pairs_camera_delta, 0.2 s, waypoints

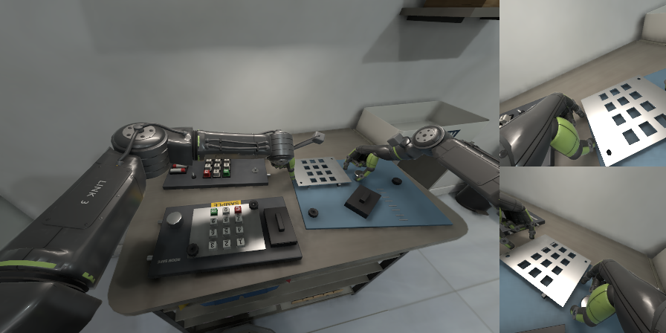R 360 19 642, -33 78 54, -28 -62 73, 29, tips 15 16 124, 15 77 126, 6 43 74, -10 40 66, -21 39 60. L 143 16 648, 34 69 64, 10 65 -75, 28, tips 15 -17 124, 15 -77 125, 6 -43 74, -10 -40 66, -21 -39 60. Base. Head 10 41. Camera 468, 0 -76 -65

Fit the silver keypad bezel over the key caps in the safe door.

R: position x=+0 y=+4 z=+4 grip=-1 thumb thumb_x=+0 thumb_y=+0 thumb_z=+0 index index_x=+0 index_y=+0 index_z=+0 middle middle_x=+0 middle_y=+0 middle_z=+0 ring ring_x=+0 ring_y=+0 ring_z=+0 little little_x=+0 little_y=+0 little_z=+0 | L: position x=+0 y=+4 z=+3 rotation rx=+0.0 ry=+0.0 rz=+0.0 grip=+1 thumb thumb_x=+0 thumb_y=+0 thumb_z=+0 index index_x=+0 index_y=+0 index_z=+0 middle middle_x=-1 middle_y=+0 middle_z=+0 ring ring_x=+0 ring_y=-1 ring_z=+0 little little_x=+0 little_y=+0 little_z=+0
